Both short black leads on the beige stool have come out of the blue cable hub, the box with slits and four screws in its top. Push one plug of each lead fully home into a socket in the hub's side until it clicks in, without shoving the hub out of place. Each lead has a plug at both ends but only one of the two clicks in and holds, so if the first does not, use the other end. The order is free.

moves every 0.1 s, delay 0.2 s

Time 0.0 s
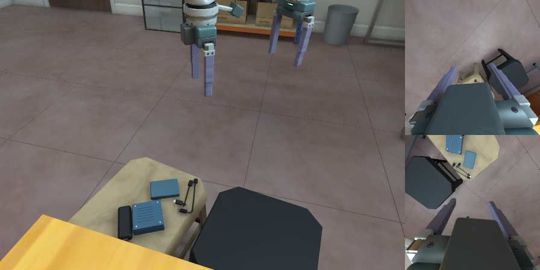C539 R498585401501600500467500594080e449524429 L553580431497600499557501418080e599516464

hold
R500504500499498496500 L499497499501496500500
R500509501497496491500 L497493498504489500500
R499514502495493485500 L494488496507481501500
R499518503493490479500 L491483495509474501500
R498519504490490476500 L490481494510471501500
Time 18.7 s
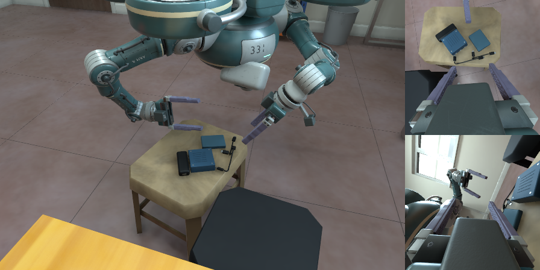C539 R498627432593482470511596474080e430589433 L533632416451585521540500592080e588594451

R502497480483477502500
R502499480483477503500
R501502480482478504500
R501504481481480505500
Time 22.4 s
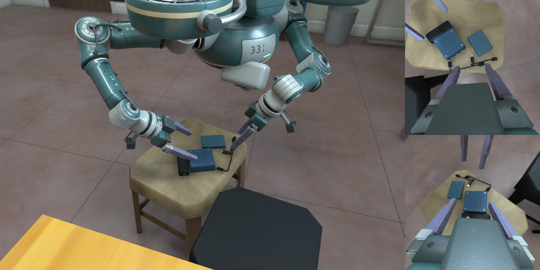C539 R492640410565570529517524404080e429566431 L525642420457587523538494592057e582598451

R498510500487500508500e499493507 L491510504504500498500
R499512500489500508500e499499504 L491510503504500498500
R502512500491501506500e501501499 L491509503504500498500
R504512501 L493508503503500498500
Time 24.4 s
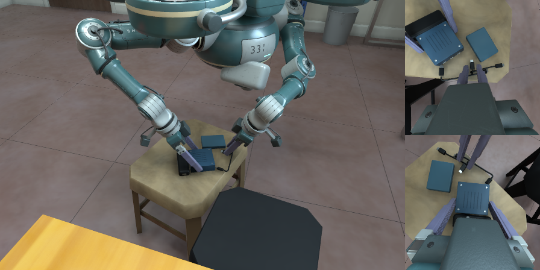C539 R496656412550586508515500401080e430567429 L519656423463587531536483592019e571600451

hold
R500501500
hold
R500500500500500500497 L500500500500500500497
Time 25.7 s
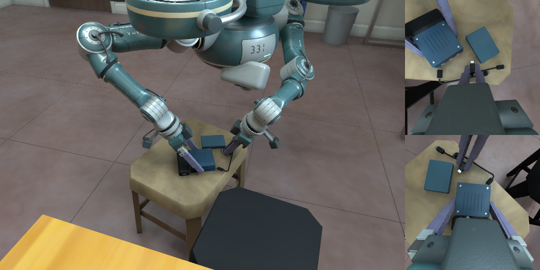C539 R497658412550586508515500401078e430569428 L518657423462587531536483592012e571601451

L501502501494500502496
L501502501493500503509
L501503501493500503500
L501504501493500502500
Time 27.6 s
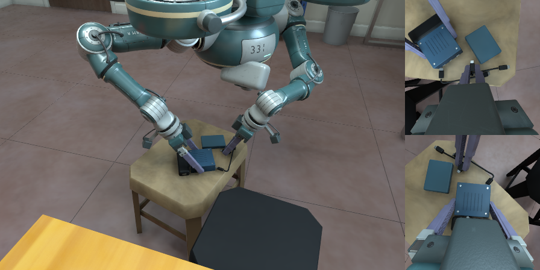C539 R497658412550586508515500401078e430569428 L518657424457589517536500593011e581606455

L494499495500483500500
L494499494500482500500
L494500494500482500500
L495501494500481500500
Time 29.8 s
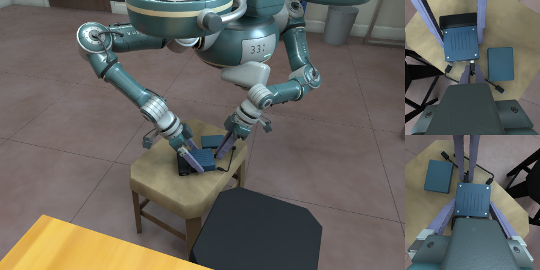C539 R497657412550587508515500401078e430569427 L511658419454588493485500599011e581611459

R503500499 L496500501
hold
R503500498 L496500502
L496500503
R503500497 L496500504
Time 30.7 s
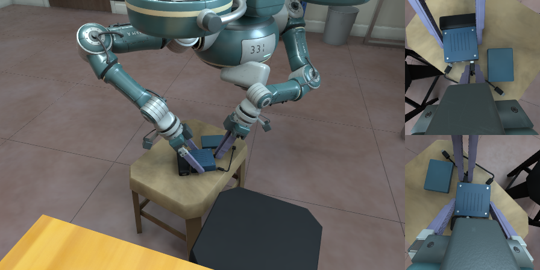C539 R497657412549587509517501401078e431570427 L511658420454588492484501599011e581612459

R503500499 L496501502
R503500500 L496500500
R503500501 L496500499
L496500499
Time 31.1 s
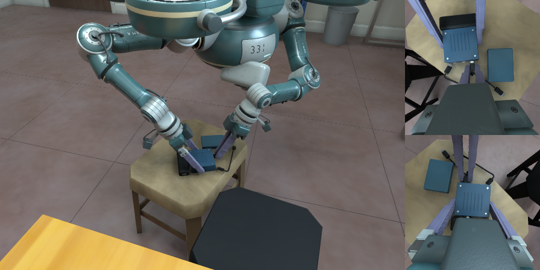C539 R497657412549587508516500401078e430570427 L511658420454588493485500599011e581612459

hold
hold
L495500500
R504500501 L493501500499500502500
R506500502 L491500500
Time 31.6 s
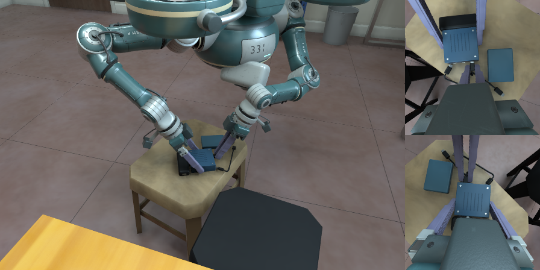C539 R497657412549587508515500401078e430569427 L511658420454589494485499599011e580611459

R507500502 L490500500499500503500
R509500502 L490500500
R510500502 L489499500499501504500
hold
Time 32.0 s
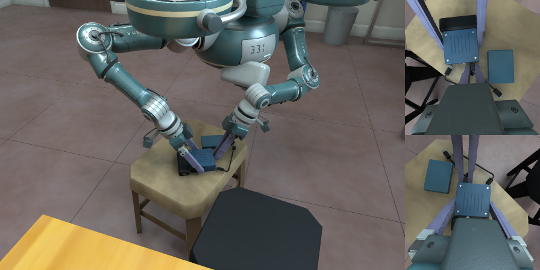C539 R497657412549587508515500401078e430569427 L510658419454588493485500599011e580611459

hold
hold
R511501503 L488499499
L487499499
hold
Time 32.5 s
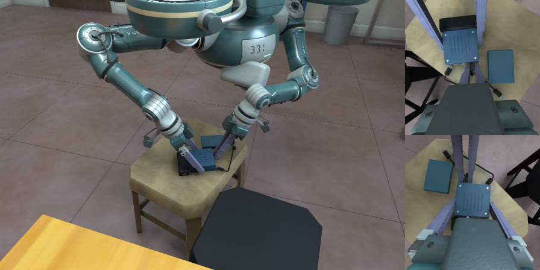C539 R497657412548588508516500401078e431569427 L510658419453588493485500599011e580611459

L487498499499500505500
hold
hold
R507501502 L491499500499501503500
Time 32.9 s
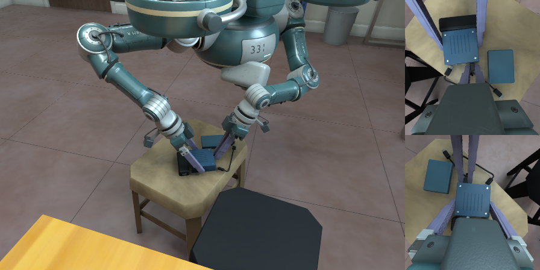C539 R497657412548588508515500401078e431569427 L510658419454588493485499599011e580611459

R504501502 L494500500499501502500
R501501502 L497500501499501501500
R499500501 L499501501500500500500
R498500501 L500501501
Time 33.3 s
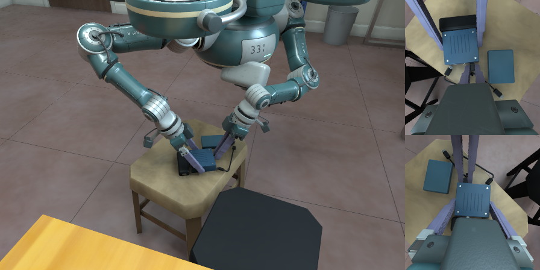C539 R497657412549587508515500401078e430569427 L510658419454588493485500599011e580611459

R498500500 L501501501500500499500
R498500500
hold
hold
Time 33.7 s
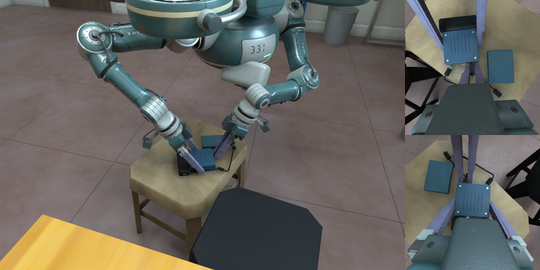C539 R497657412550586508515500401078e430569428 L510658419454588493485500599011e580611459

hold
R499500500 L500501501501500500510
L499501501501500500509
hold
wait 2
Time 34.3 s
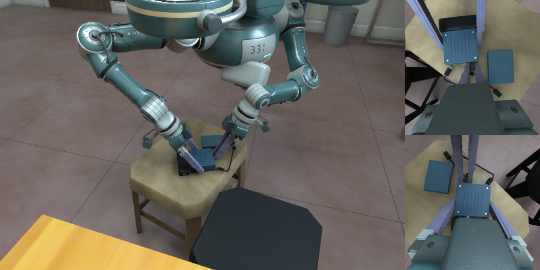C539 R497658412550586508515500401078e430569427 L510658420454589494485500599016e580611459

hold
hold
L500496500
L501492500499500500508
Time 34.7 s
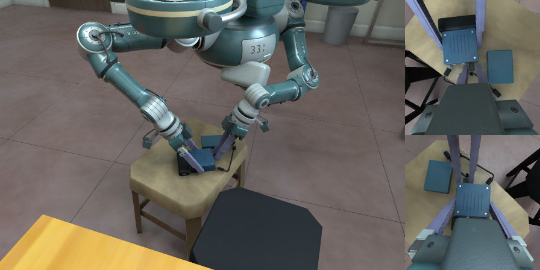C539 R497658412550586508515500401078e430569427 L510658420454589494485500599020e580611459

L502487499499501500500
L503486497499503500500
L503489493497508501500
L502494489495512501500
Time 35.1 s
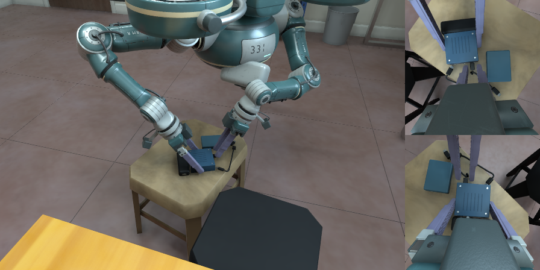C539 R497658412550586508515500401078e430569427 L510655420454589493486500599020e580610458

L502496487493514501500
L502497487493514501500
L502498487494514501500
L502498487494514501500
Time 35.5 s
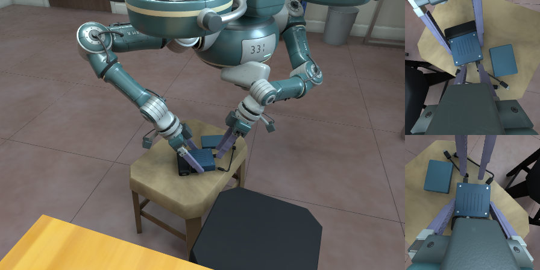C539 R497658412550586508515500401078e430569427 L511652415452587494503508600028e581607456

L502497487493514501500
L502497487493514501500
L502498487493515502500
L502498488494514501500
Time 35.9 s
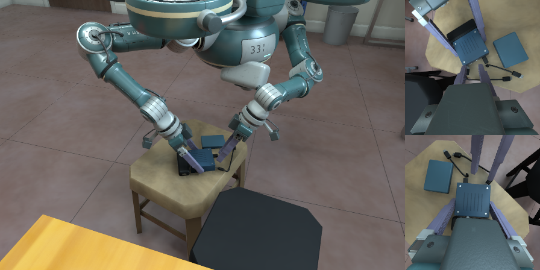C539 R497658412550586508515500401078e430569427 L512651410450586497523517596028e579604454

L502500491495511501500
L501501493496508500500
R500500501 L500502496
L500501498499501500500
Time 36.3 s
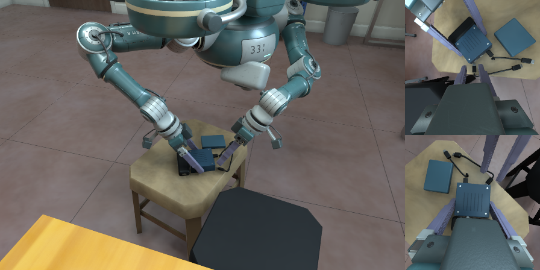C539 R497658412550586508515500401078e430569427 L513651405448585499540525588028e576601451

L500501500
hold
hold
hold
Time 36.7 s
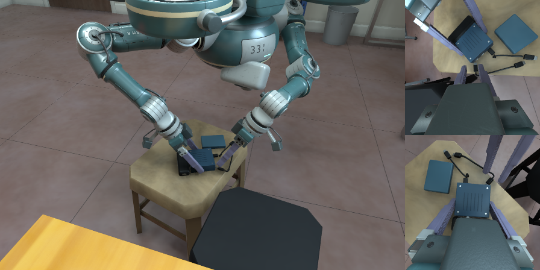C539 R497658412550586508515500401078e430569427 L513651404448585499542526587028e575600451

L501502500500500500497
L503504500500501500496
L504506500
L504506500500501500500
L503507501500501500497
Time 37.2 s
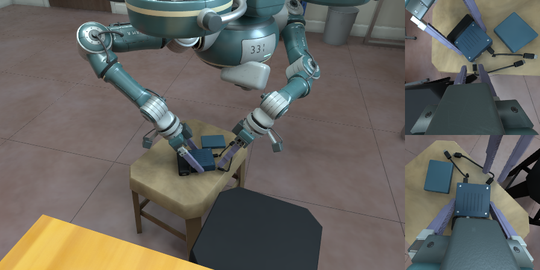C539 R497658412550586508515500401078e430569428 L514652405448585500542526587027e575601451

L501507501500501500500
L499507500500501500497
L497507500
L496507500
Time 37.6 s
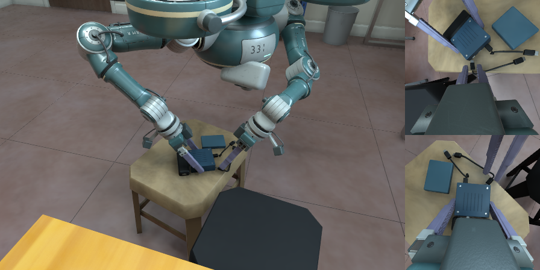C539 R497658412550586508515500401078e430569428 L515655405448585500544526586018e575601452

L496505500
hold
hold
hold
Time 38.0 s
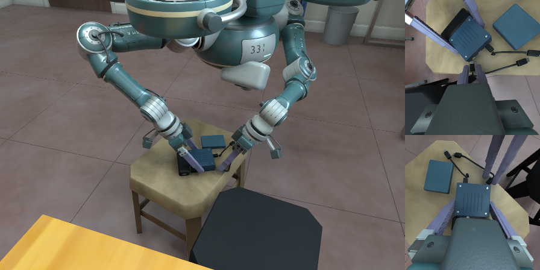C539 R497658412550586508515500401078e430569427 L513657405448585501544526586018e573602452

L500500500500500500497
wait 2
L500500500500500500496
hold
L500500500500500500497
hold
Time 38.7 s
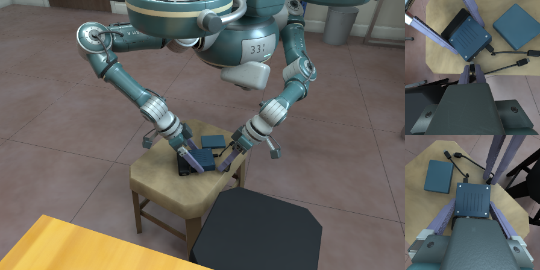C539 R497658412550586508515500401078e430569428 L513657405448585501544526586014e573602452

hold
L501500500500498500500
L501500500500495500500
L502500501500491500500
L502500502500487500500
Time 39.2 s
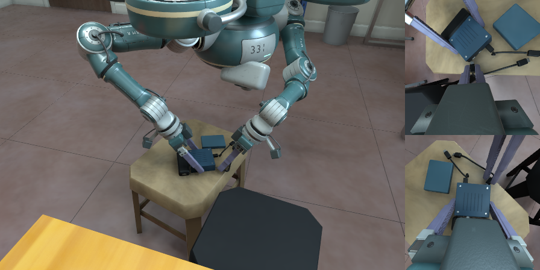C539 R497658412550586508515500401078e430569428 L514657405448585500543526586012e574602452

R500500500 L502500503501485500500
L501500504502485500500
L500500504503485500500
L499500504503485500500
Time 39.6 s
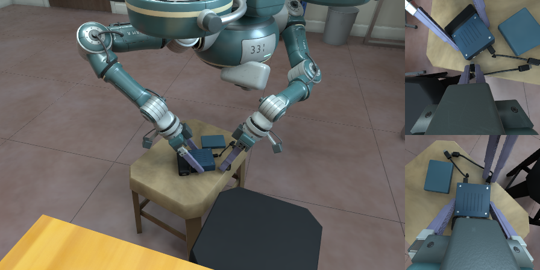C539 R497658412550586508515500401078e430569428 L514657405449585492528526592012e579605454

L499500504503485500500
L500500504503485500500
L500500505504485500500
L500500505504485499500
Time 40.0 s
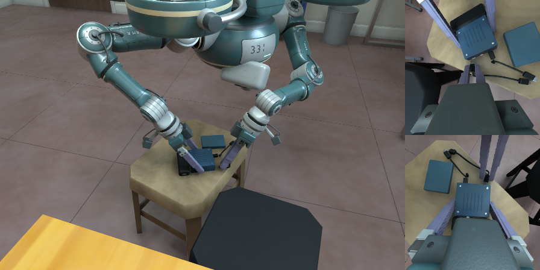C539 R497658412550586508515500401078e430569427 L514657407451586484507522597012e582608457

L500501503506488500500
L500503501510494501500
L500504500513498501500
L500503500512500501500
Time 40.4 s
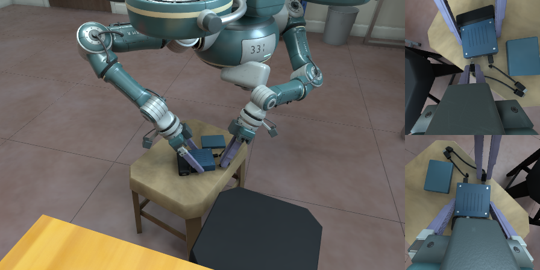C539 R497658412550586508515500401078e430569427 L514657409456587480487516598012e582610458

L500502500507500501500
L500502500503500501500
hold
hold
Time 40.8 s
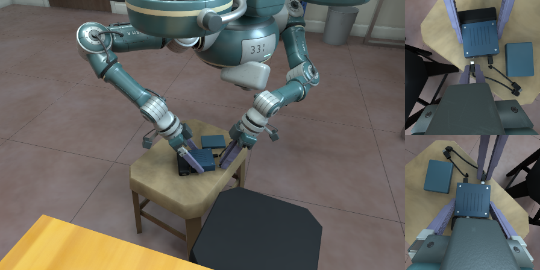C539 R497658412550586508515500401078e430569427 L514658409454589493486500599012e578607456

L500501500499500500494
L500501500499500500494
L500501500500500500494
hold
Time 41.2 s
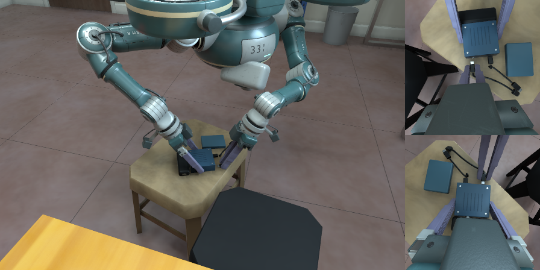C539 R497658412550586508515500401078e430569427 L514658409454588493485500599012e578607456

L499500500
L498500500
hold
L498499500
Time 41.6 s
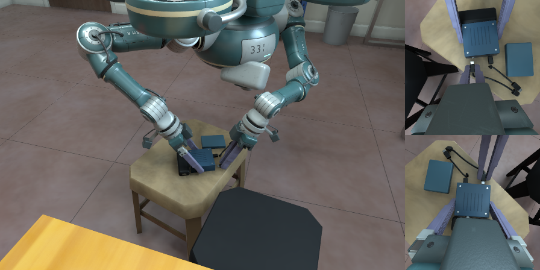C539 R497658412550586508515500401078e430569427 L514658409454588494485500599011e578607455

hold
hold
hold
hold
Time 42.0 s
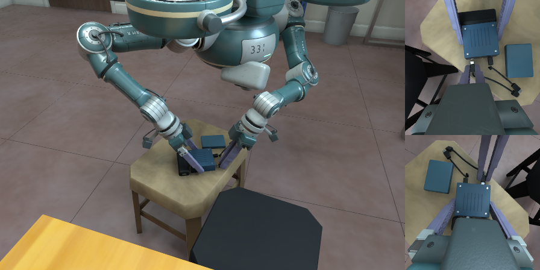C539 R497658412550586508515500401078e430569427 L514658409454588494485500599011e577607455

hold
L498500500
L496500500
L495500499
L496500499
R501500500 L496500499
L497500500
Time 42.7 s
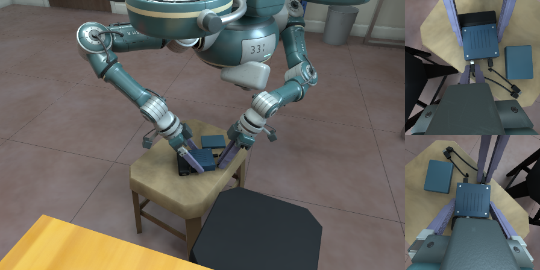C539 R497658412550586508515500401078e430569427 L513658409454588494485500599011e576607455

R502500501 L497499500
hold
hold
R503500500 L496499501
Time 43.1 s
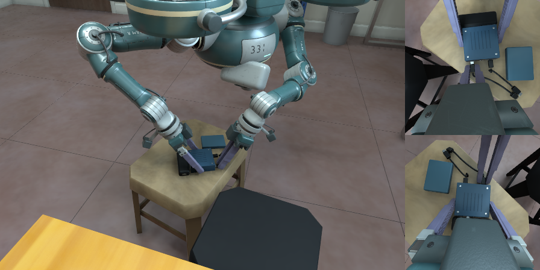C539 R497658412550586507514500401078e430569428 L512658408454589493485500599011e575607455

R503500499
R503500498 L496499502
R504500498 L496499503500501502500
R504500497 L496499504
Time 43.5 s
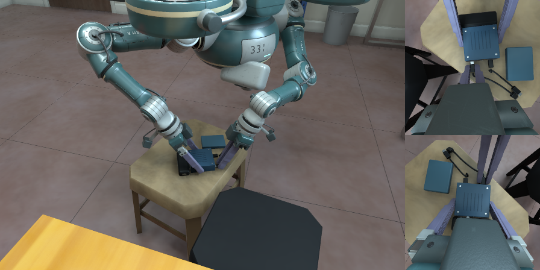C539 R497657412550587508515500401078e430569427 L512658408455589493485500599011e575607455

L496499504500501502500
R503500496
L496499504
hold
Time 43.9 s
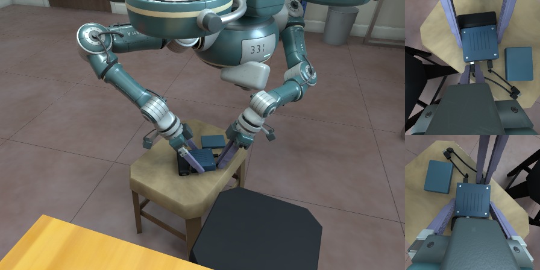C539 R497657412550586509516501401078e431570427 L512658409454589492485501599011e576607455

L495499503
R502500498 L495499502
R502500499 L494499500
R502500500
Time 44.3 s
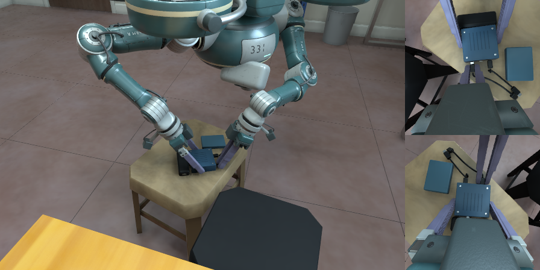C539 R497657412549586509516501401078e431570427 L512658409454589492485501599011e576607455

L494499499
hold
R503500501
hold
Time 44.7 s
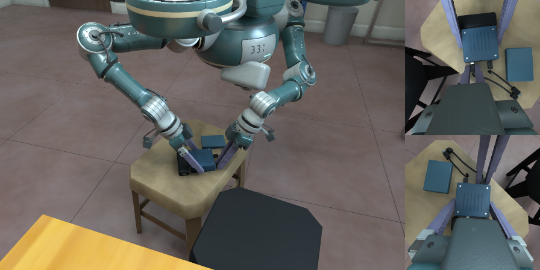C539 R497657412549587507514500401078e430569427 L512658408454589493485500599011e575607455

hold
L495499500
R504500502 L493499500
R506500502 L491499500499500503500
R507500502 L490499500
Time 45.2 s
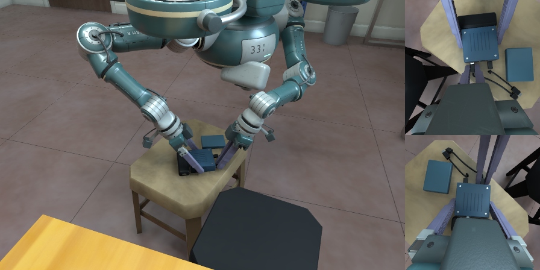C539 R497657412549587507514500401078e430569427 L511658408454589494485500599011e575606455

R509500502 L490498500500500504500
R510500503 L489498500
hold
hold
